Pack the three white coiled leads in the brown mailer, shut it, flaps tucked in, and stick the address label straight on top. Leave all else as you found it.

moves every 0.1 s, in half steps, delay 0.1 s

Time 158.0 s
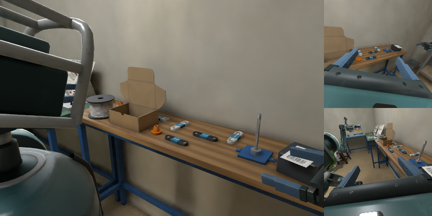C518 R562569363438514577576487563110e554610281 L432547444595508530529510405110e353611410

hold
B500501500
B502503500
B504506501
B506510501
B507513502
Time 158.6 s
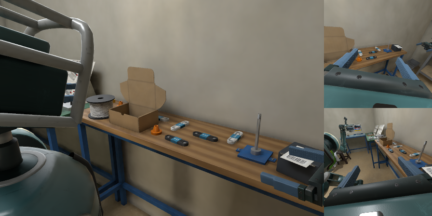C518 R562569364438514577576487564110e554610283 L432547445595508530529510405110e353611411

B509516502
B511519503
B513522503
B514525503
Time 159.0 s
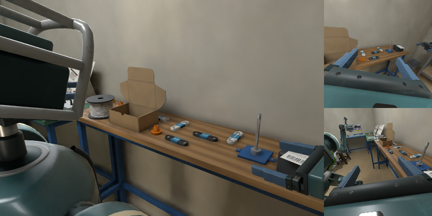C518 R559569372437514577576487564110e552610291 L429547452595508530530510405110e351611418

B516527503
B517529503
B518531504
B519534504
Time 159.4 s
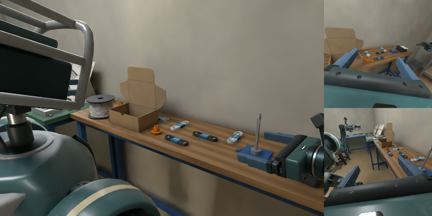C518 R556569386437514576575487565110e549610304 L424547465595508531530510405110e346611430

B521536505
B522537505
B522538505
B522539505
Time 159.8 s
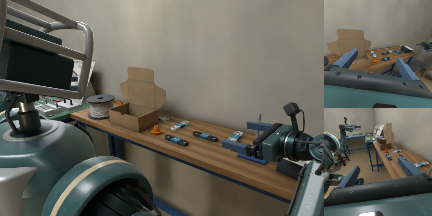C518 R550569404436514575574487566110e545610322 L418547481594508533532510406110e340611445

B523539505
B523540505
B523541505
B523541505
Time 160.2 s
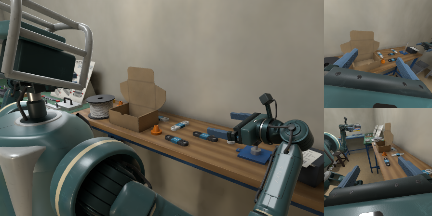C518 R544569424435514574573487567110e540610343 L411547499594508534533510406110e334611462

B524540505
B523539505
B522539505
B522538505
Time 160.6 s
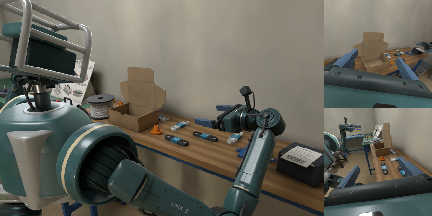C518 R538569442434514574572487568110e534610363 L404547516593508535534510407110e326611480

B521537505
B521535504
B519533504
B518531504
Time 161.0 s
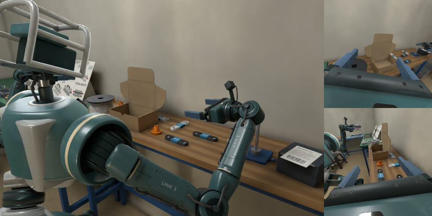C518 R531569464432514572571487569110e529610382 L395547535593508537536510407110e319611496

B517529504
B516527503
B514524503
B512521503
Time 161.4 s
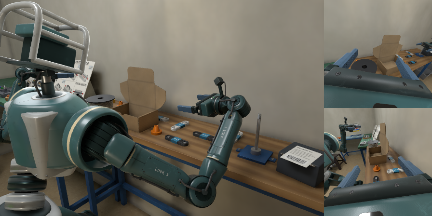C518 R525569479432514572571487570110e525610397 L389547549592508538537509408110e314611508

B510518502
B509516502
B507513502
B506509501
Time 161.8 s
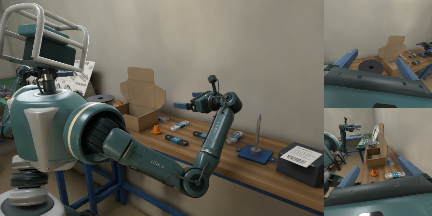C518 R522569488431514571570487570110e522610406 L385547557592508538537510408110e310611516

B504506500
hold
hold
hold
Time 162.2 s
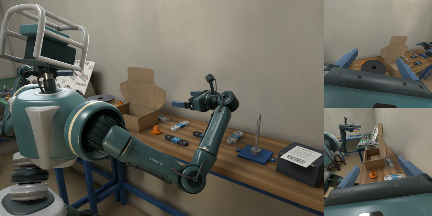C518 R521569492431514571570487570110e521610410 L384547560592508538538510408110e309611520

hold
hold
R512506499493512500460
R526512499486524500460
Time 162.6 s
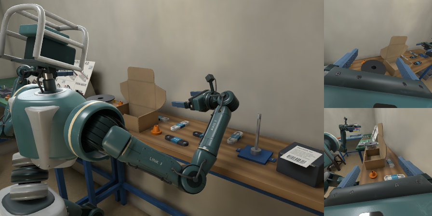C518 R521569492431514571570487570110e521610410 L384547560592508538538510408110e309611519

R534512496482530503460
R535514497482530503460
R535516497481530501461
R534516496481532501500
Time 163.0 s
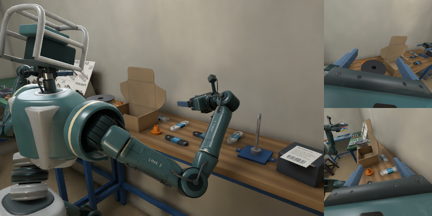C518 R526572491443521580581495559088e521608402 L384547560592508538538510408110e309611519

R534514496481532501500
R534514496480530502500
R535516494480530502500
R534516493481530501500
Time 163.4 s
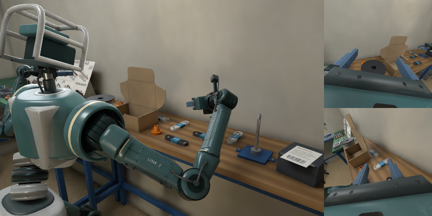C518 R534575490465534587593503537053e521604394 L384547560592508538538510408110e309611519

R534516493481530501500
R534516493481532501500
R534514493481532501500
R533516491482530503500
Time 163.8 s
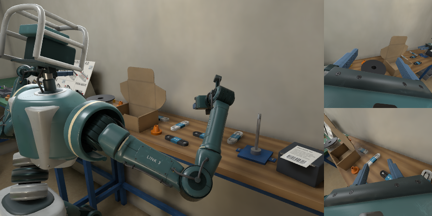C518 R541579489484546587599508514053e522599388 L384547560592508538538510408110e309611519

R536514492482530503500
R535516490481532501500
R533514491481532501500
R532516490481530501500
